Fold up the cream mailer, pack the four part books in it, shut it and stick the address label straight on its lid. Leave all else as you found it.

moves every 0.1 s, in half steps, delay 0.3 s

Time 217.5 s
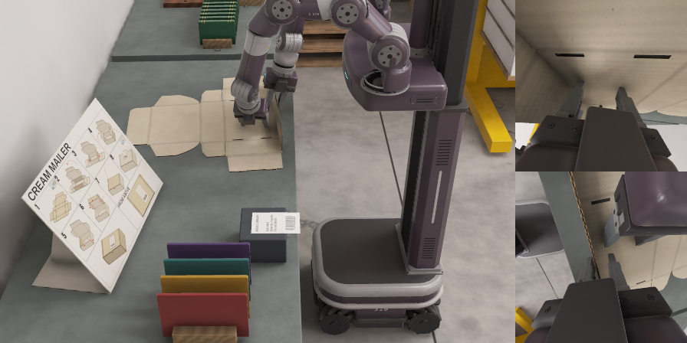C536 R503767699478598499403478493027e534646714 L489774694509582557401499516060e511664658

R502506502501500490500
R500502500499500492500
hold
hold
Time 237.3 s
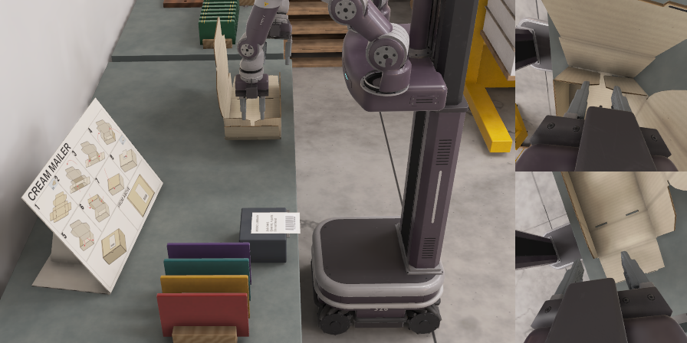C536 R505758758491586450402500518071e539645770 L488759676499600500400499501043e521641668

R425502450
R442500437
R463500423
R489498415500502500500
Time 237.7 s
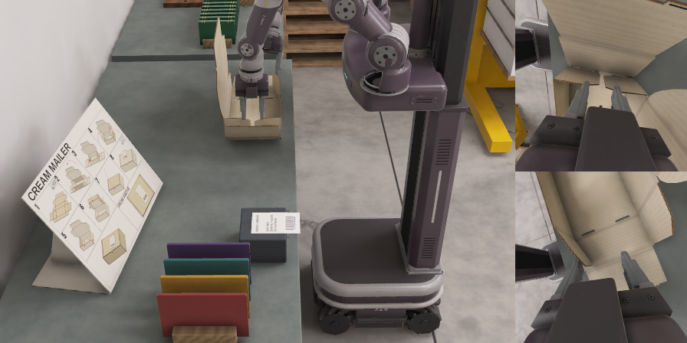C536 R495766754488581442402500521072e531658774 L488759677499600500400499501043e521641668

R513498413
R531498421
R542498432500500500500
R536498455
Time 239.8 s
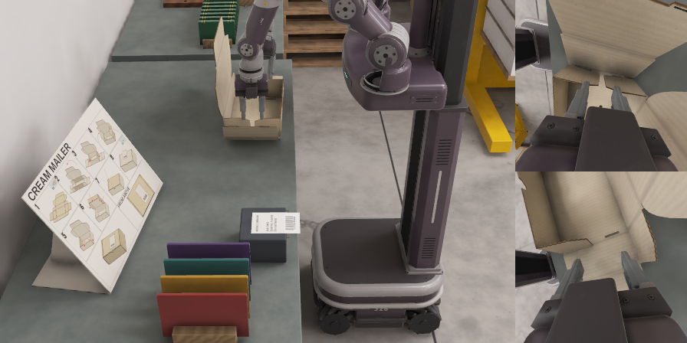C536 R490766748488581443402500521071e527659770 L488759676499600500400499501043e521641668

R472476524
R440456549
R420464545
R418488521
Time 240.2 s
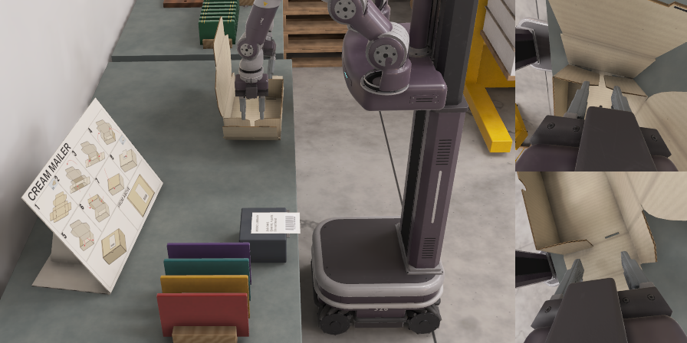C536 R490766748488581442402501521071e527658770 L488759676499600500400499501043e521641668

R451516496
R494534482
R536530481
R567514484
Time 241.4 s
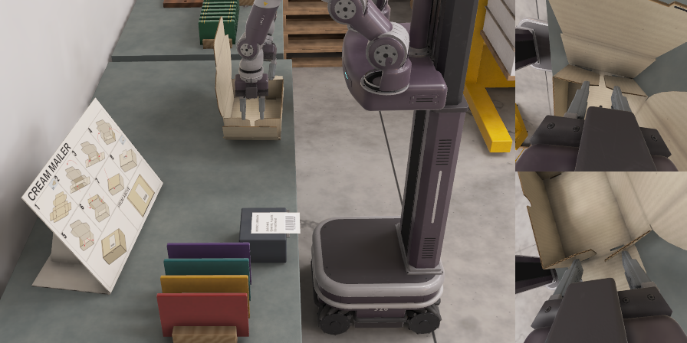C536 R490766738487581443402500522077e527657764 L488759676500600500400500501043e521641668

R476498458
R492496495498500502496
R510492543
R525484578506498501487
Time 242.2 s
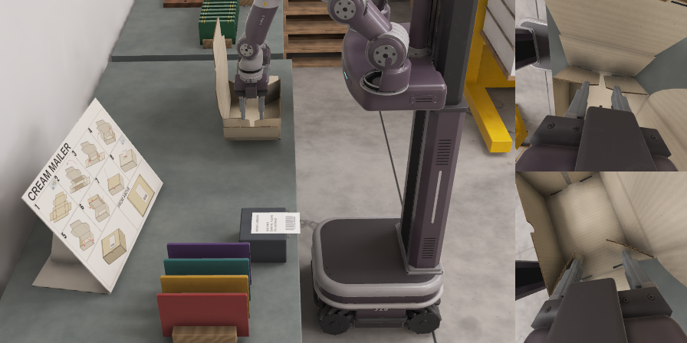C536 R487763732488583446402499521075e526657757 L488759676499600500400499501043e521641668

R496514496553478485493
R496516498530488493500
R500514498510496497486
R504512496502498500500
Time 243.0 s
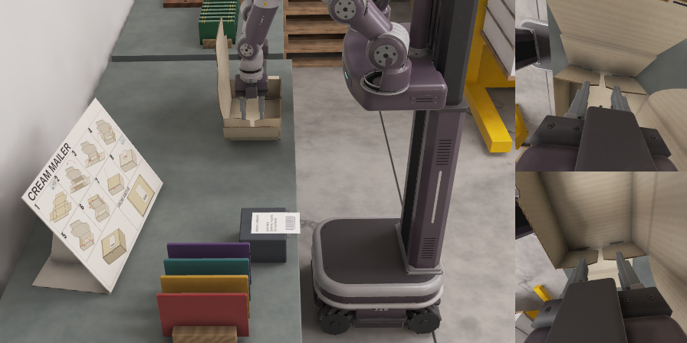C536 R488759735499600500400499501045e526643740 L488759676500600500400500501042e521641668

hold
hold
R502512500 L502482496500502500500
L499452488500498500500
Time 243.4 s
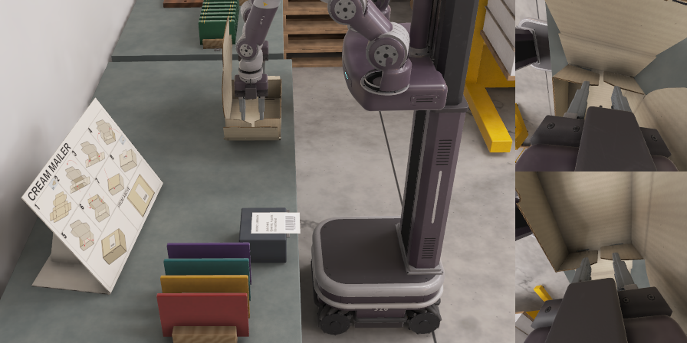C536 R488759734499600500400499501042e526644739 L488759676500600500400500501043e520642668

L495426466506474501497
L497420442512446501496
L497432422516430503500
L496450412516436505497
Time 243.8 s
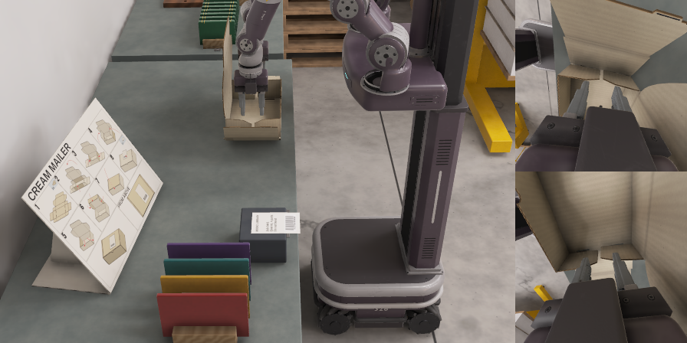C536 R488759734500600500400500501042e526644739 L488753674500600501400500499044e523638667

L497474416513494513500
L498494428508556523497
L496504434505588530500
L499508438503594532496
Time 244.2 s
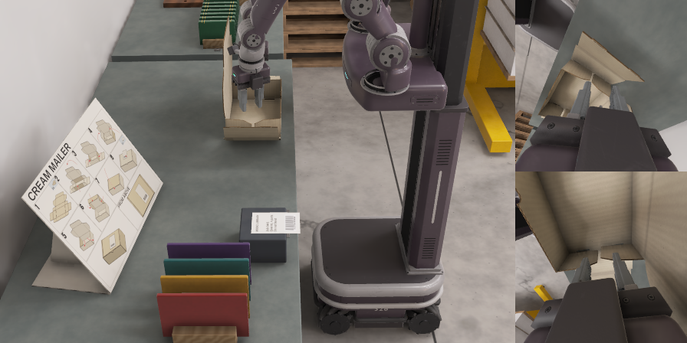C536 R488759734500600500400500501042e525644739 L487740658494599512409499458037e532629654

L499510442503596534500
L499512446503600534497
L498514454503600536500
L497518464505600536496
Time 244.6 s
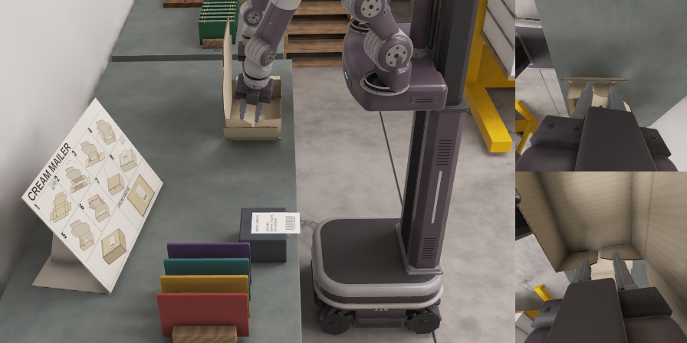C536 R488759734500600500400500501042e525644739 L487741644483596524404478518030e535629642

L498528476505596536500
L499542486507590538495
L499572494513582539500
L500602502515574539494
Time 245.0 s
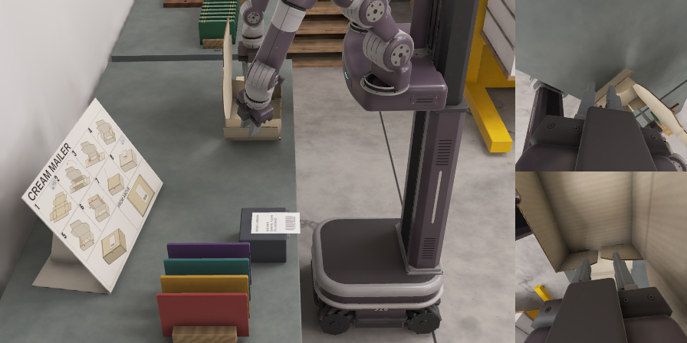C536 R488759734500600500400500501042e525644739 L486744634482590541448456573023e532635630

L501590538514548527500
L503554582509520511500
L503518602504504502500
L505500602
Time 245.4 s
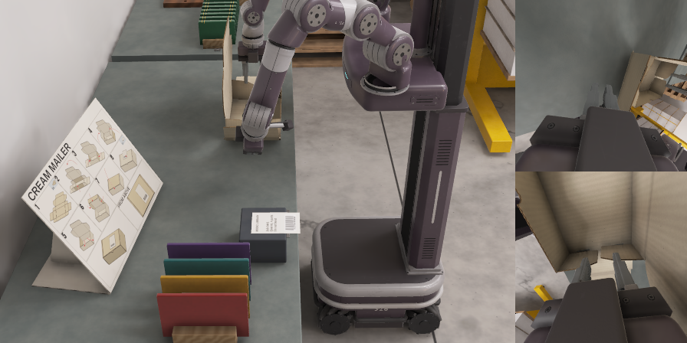C536 R488759734500600500400500501042e526644739 L486761634487580559508442581012e523652618

L505486580
L503474556500500500510
L501468540500500496500
L501468534499500490524
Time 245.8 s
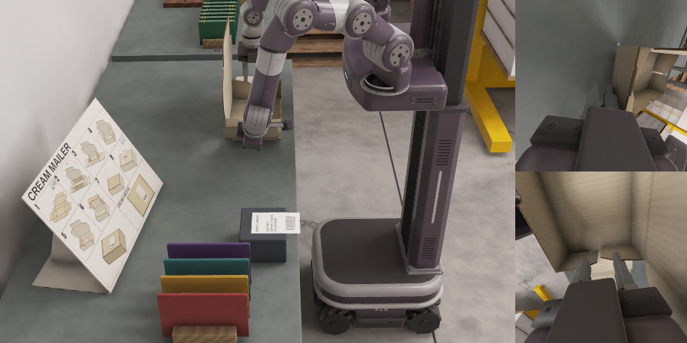C536 R488759734500600500400500501042e525644739 L487765653489578562513439578012e517657626

L500476528
L500484524502500496522
L500492522507500493500
L500500522513502489496
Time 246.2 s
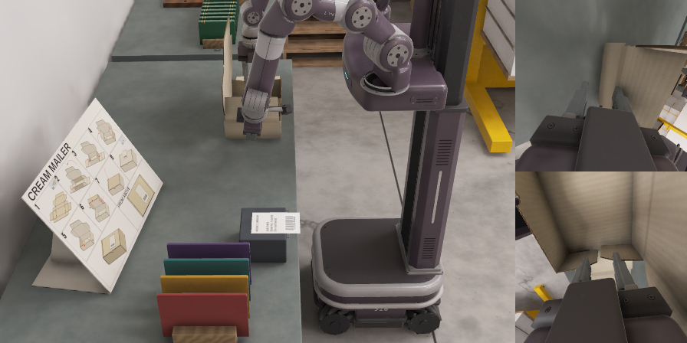C536 R488759734500600500400500501042e525644739 L487759661491578561510439579046e518651633

L501500540513502485500
L503496564509500483500
L504494566493498489500
R506516503 L501500556476498496503
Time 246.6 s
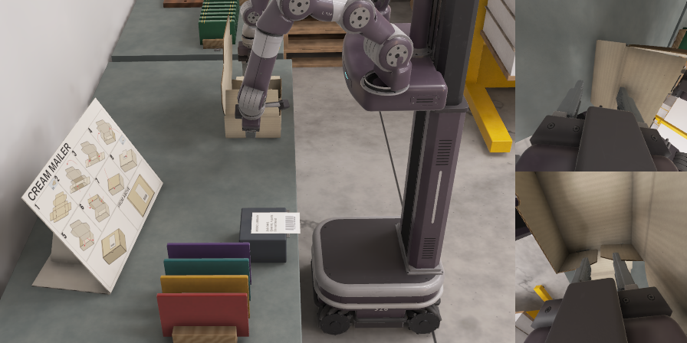C536 R488759734500600500400500501043e526644739 L487758666497575566507434575063e516651635

L501508540458500500500
L504514522444500499493
L503524508440500501500
L504540498444500501488
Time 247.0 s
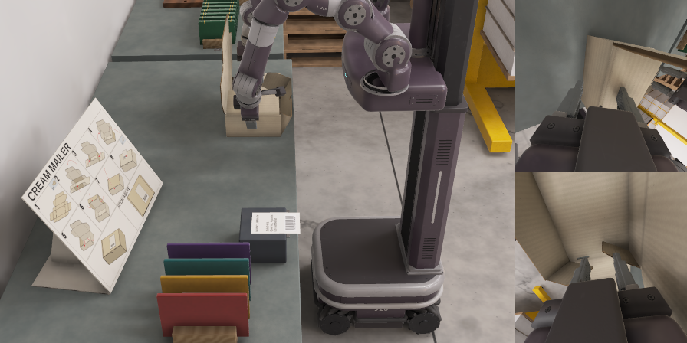C536 R487759734498600500400498501045e526644739 L487758677502581558502442581065e515650645

L503562494452500500500
R494502497500500500500 L494504497502500500505
hold
R498502498
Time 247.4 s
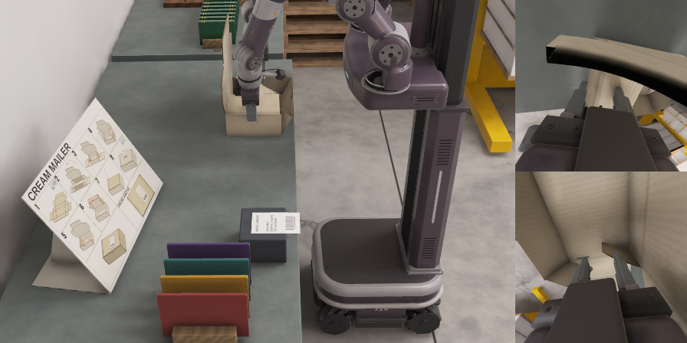C536 R488759734498600500400498501045e525644739 L488757680501594533503467594049e520642658

hold
hold
hold
hold
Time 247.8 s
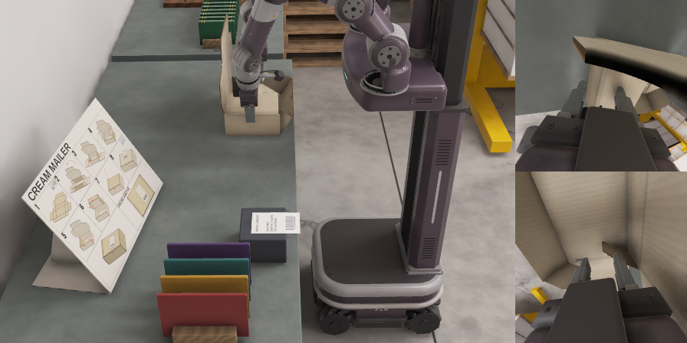C536 R487759734497600500400497501044e526644739 L487756679501594535503465594055e520642657

R504478500500502496500
R508454499499504494509
R518454494498504502500
R529470485499504510512
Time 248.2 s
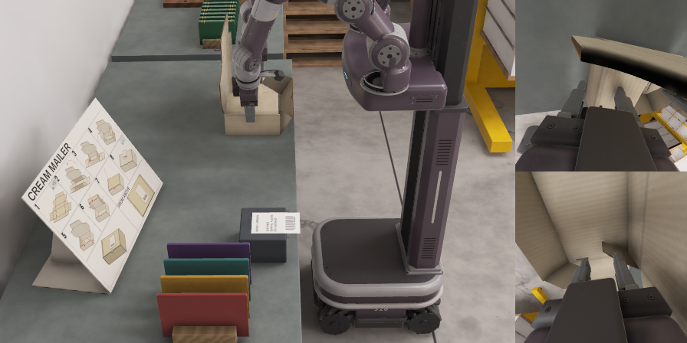C536 R487759734498600500400498501044e526644739 L487756679501594534503466594055e520642657

R554484471500502518500
R573492460502500522511
R581498459502500524500
R577506463500500524508
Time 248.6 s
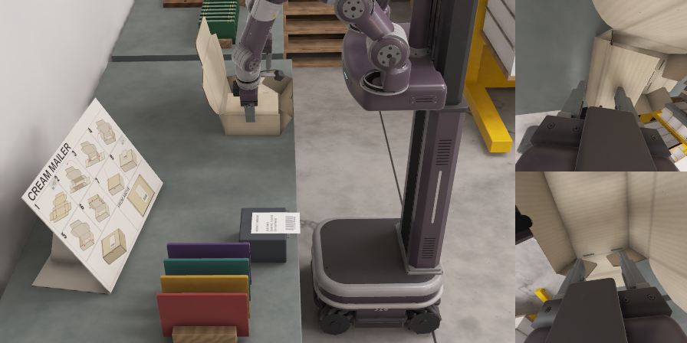C536 R491751732493600500400493504065e532637739 L487756680501594534503466594055e520642657

R558516475498500518500
R539524489499500512500e555532507 Le496504502
R528526494501500510500e534528503 Le496502502
R526526494501500510500e516518497
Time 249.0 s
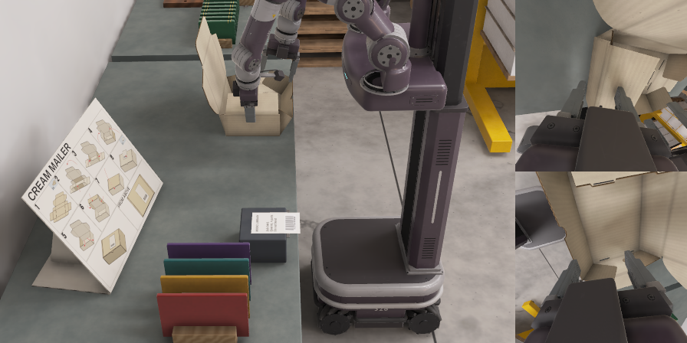C536 R507751724476597501403475504084e549634735 L487756679501594534503466594055e520642657

R514526495499500506500e497518490 Le496502502
R496528496498500502496e481522490
R482520500
R478506500500500500490
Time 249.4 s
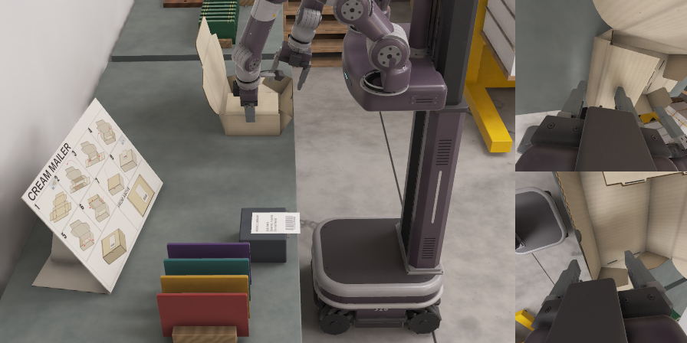C536 R513756722468595502405468504084e558640736 L487756680501594534503466594055e520642657

R476494500500500502500
R476490500500500504484
R478498500500500502500
R484516501500500496483 L504504498
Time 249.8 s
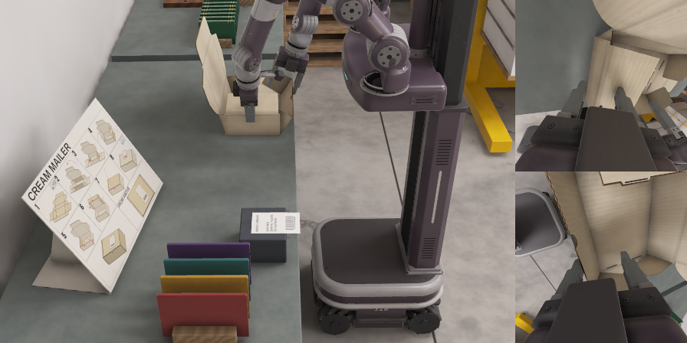C536 R509760722468595501406468504071e554643734 L487756680501594534503466594055e520642657

R492530501499500488500
R504540500498500480488
R518542498500500472500
R532542497499500466500
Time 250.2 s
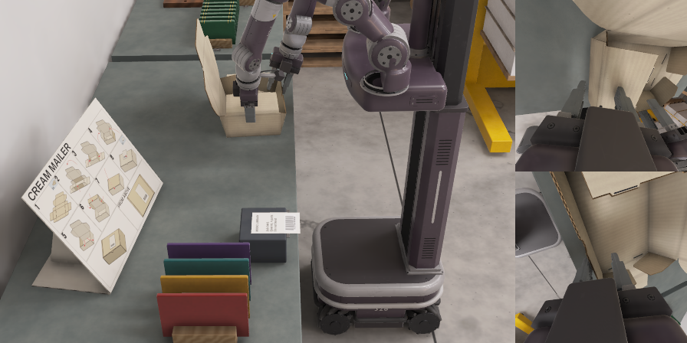C536 R505761722469595501405469504038e550643733 L487757679501594534503466594055e520642657

R532530499498500474500
R516512501499502488500
hold
R502500502500500500500
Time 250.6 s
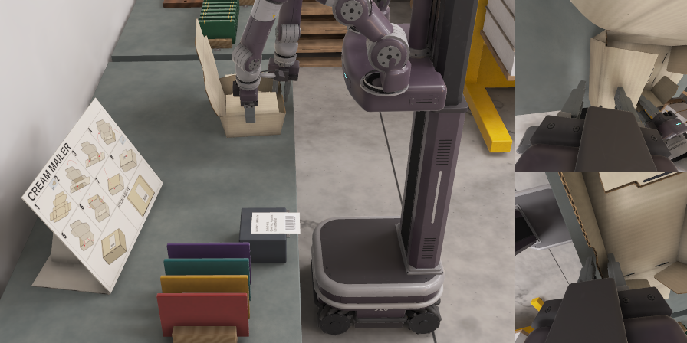C536 R509771722490599500401490504027e532646728 L487757679501594534503466594055e520642657

Re510504505
Re514504505
R500500500500500502500
Re525506510 Le496502502
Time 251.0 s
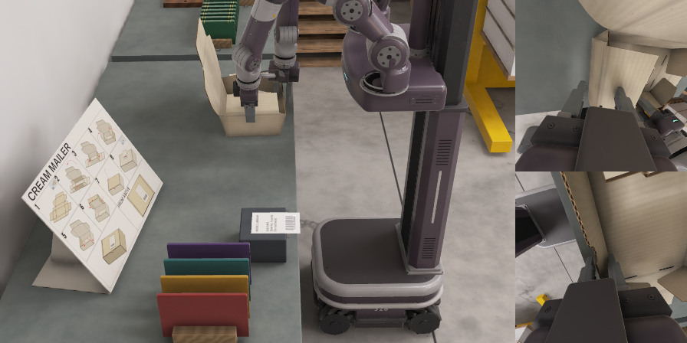C536 R510771722493600500400493504026e527646727 L487757679501594534503466594055e520642657

Re529508514 Le494502503
R502498500500500498500e525508512 Le494502503
R500498500499500490500e496502504 Le494502503
R500498500499500486500e466498497 Le496502500
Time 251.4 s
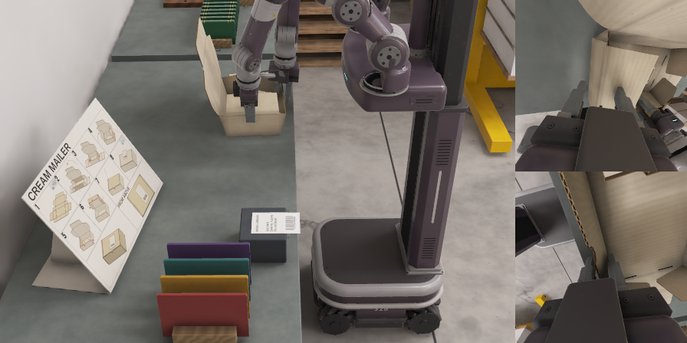C536 R509772722492600501400492504026e529647727 L487757679501594534503466594055e520642657

R500500500499500490500
hold
hold
R502498500500500500474
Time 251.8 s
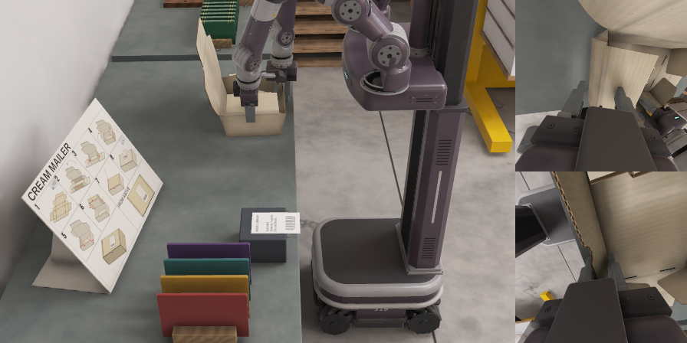C536 R510771722499600500400499504026e528647728 L487757679501594534503466594055e519642657

hold
hold
hold
hold
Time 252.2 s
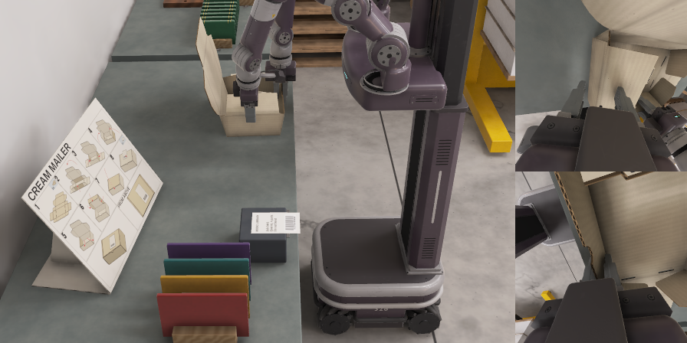C536 R509771722499600500400499504008e527647728 L487757679501594534503466594055e519642657

hold
hold
R502504502500500498500
R502506500500500496500
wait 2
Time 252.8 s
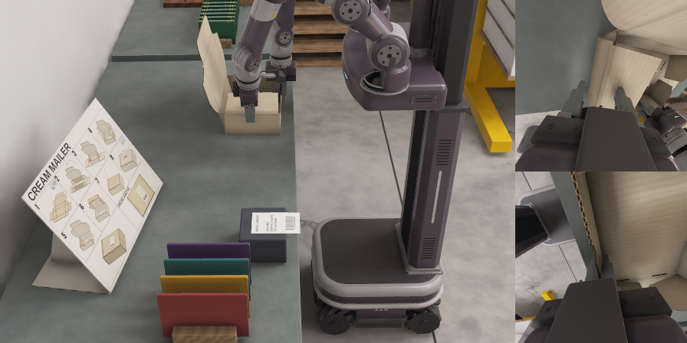C536 R510771722499600500400499504007e527647728 L487757679501594534503466594055e519642657

L502504500496500500497
L501508508494502501500
L501512516492504501497
L502518518488502501500
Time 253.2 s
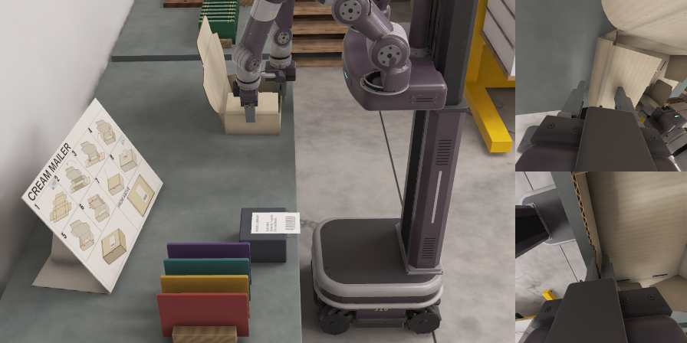C536 R510771722500600500400500504007e527647728 L487757679501594534503466594054e519642657

L502522520486500501500
L504528518482500500500
L503534514480500500500
L503540508478500500500
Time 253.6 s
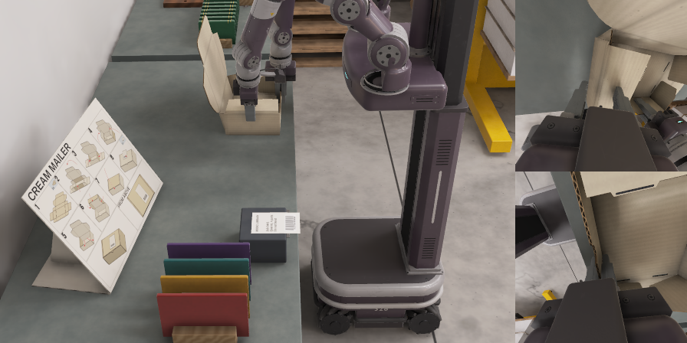C536 R510771722500600499400500504007e527647728 L487758682501596528504472596049e519642661

L504550502478502500495
R500506500 L504560498476500500500
R496500500500500498500 L496502500502500500500
L496502496500500500504
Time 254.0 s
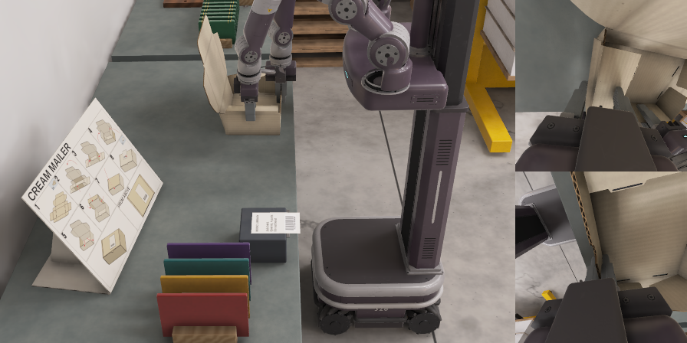C536 R510771722500600499400500504007e527647728 L486760685499598517504483598050e519643667

hold
R502500502500500500500
hold
R502500500500500500540
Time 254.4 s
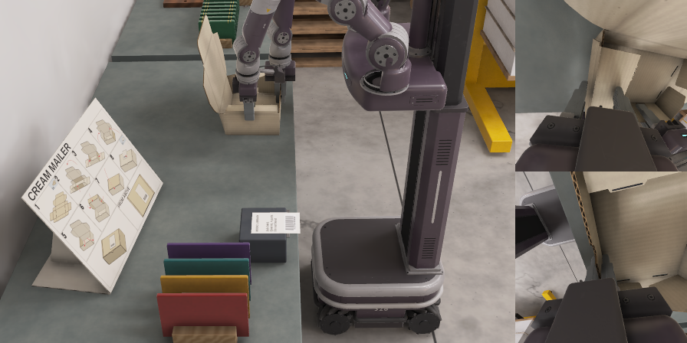C536 R509771722500600499400500504007e527647728 L486760685500598519505481598050e519643667

R502500500500500500540
R502500500500500498540
R500500500500500498512
hold
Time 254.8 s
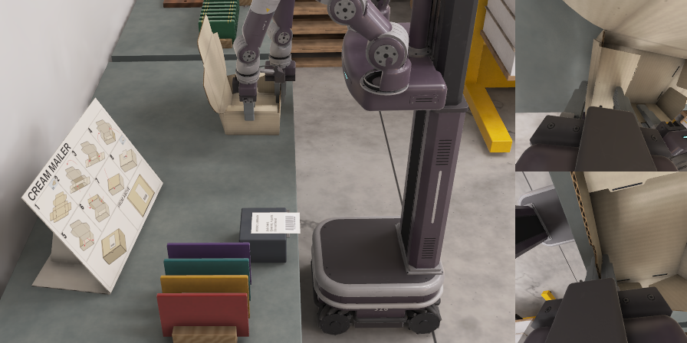C536 R509771722500600499400500504021e527647728 L486760685500598518505482598050e519643667

hold
R502484500
R506454499
R506428501500500502503
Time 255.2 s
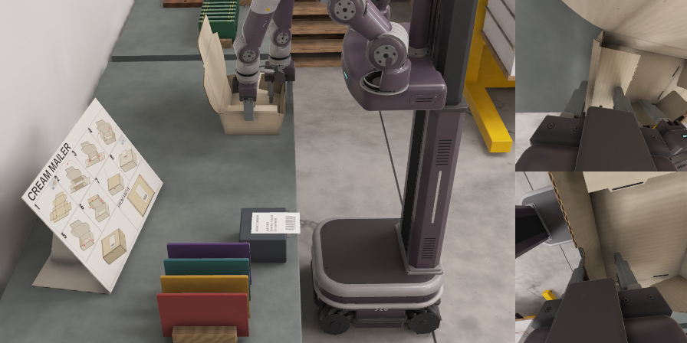C536 R509772722501600499400501504049e527648728 L486760685500598518505482598050e519643667

R500420504502502502500
R482426520502502500512
R452444550
R430468572500500498507
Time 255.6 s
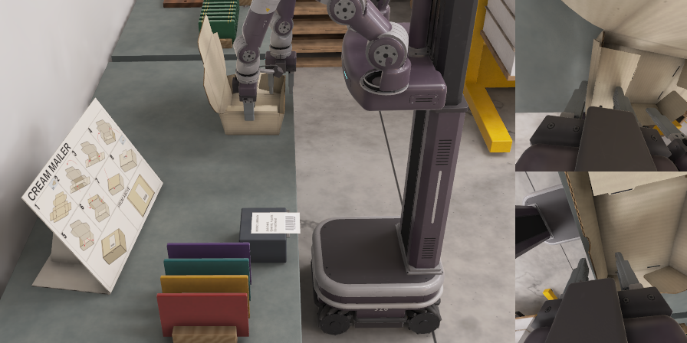C536 R510761722499600499400499504052e532640730 L486760685500598518505482598050e519643667

R422492579
R432508570502500500504
R450516552
R469516533
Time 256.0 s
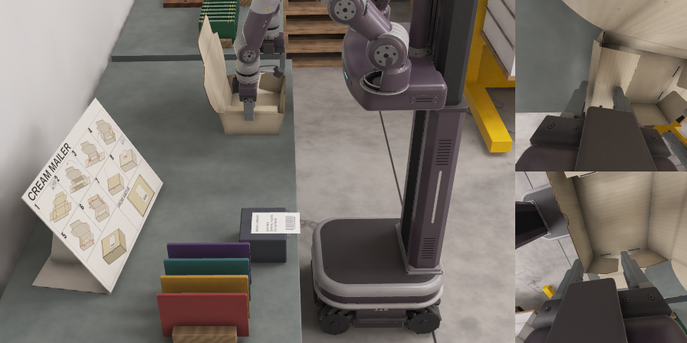C536 R499751733500600499400500505071e535634738 L486760685500598518505482598049e519643667

R487508515
R497502506500500502500
hold
hold
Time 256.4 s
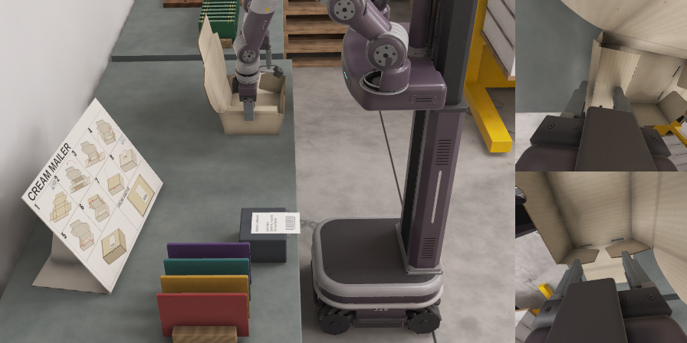C536 R489754743501600500400501505075e528639745 L486760685500598518505482598050e519643667

R504508498
R506518497500500500496
R504520498
R502516498500500500487
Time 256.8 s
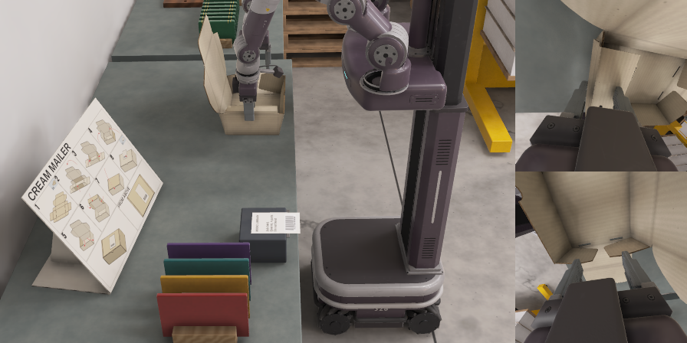C536 R489754743500600500400500505075e528639745 L486760685500598518505482598049e519643667

R502516496
R502516496500498500489
R502520496
R502518496500500500500
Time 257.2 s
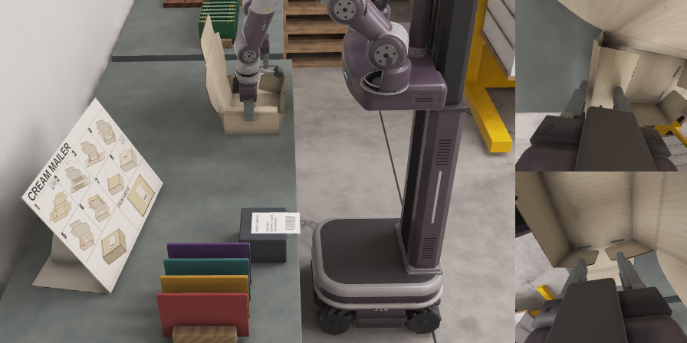C536 R490757743500600500400500505057e526641745 L486760685500598518505483598049e519643667

R502520496
R504520496
L500500500
hold
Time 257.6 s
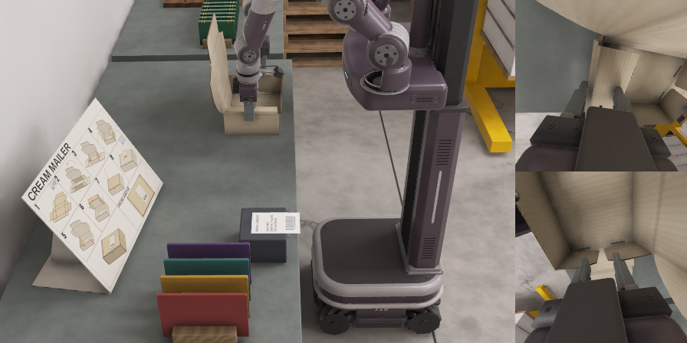C536 R489758742499600500400499504043e525642744 L486760685500598517505483598049e519643667

R504520500
hold
hold
R504520500500500498492
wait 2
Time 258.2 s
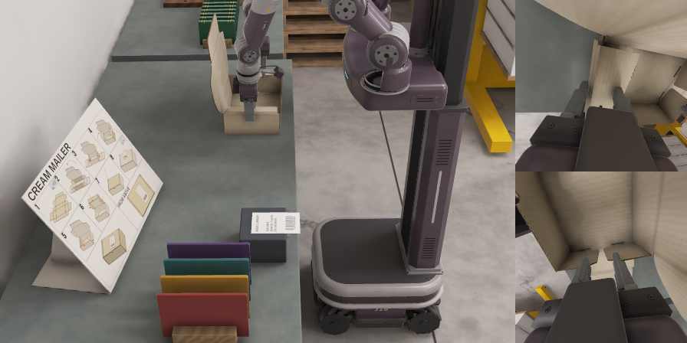C536 R489759742499600500400499504042e525642744 L486760685500598517505483598049e519643667

hold
R502514500
R502516500
hold
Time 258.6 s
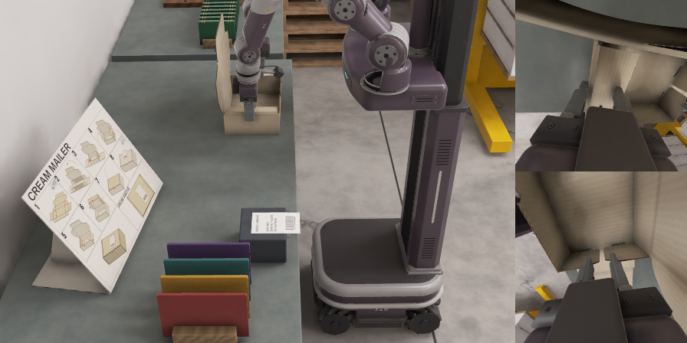C536 R489759742499600501400499504032e525643744 L486761685500598517505483598049e519643667

hold
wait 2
L504516502498500498500
L508530503494498499497
L506538499488500499500
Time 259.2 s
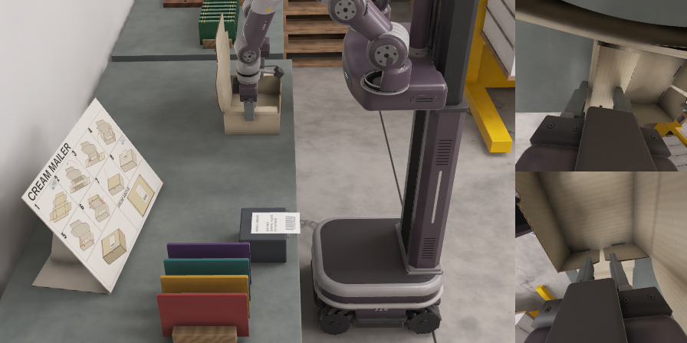C536 R489759742499600501400499504031e525643744 L486760685500598517505483598049e519643667

L501540494480500500496
L501542492476500502500
L499542494478500502497
L500528496484500501500
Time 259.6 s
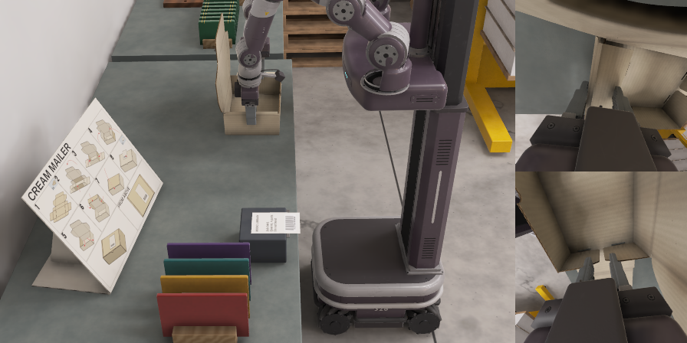C536 R489759742499600501400499504031e525643744 L487766685500599513504487599047e517647670

L499514494490500501490
L499502486492500501500
L498498480492500501490
L498494482492500501488
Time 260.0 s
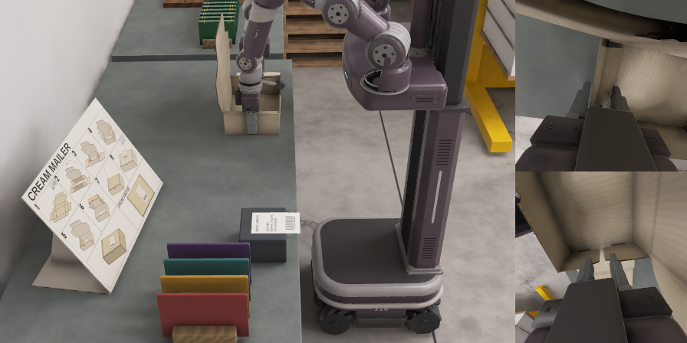C536 R489759742499600501400499504031e525643744 L487774683500600498504502600040e514653676

L499492488492500501477
L501492494
L502492496
hold
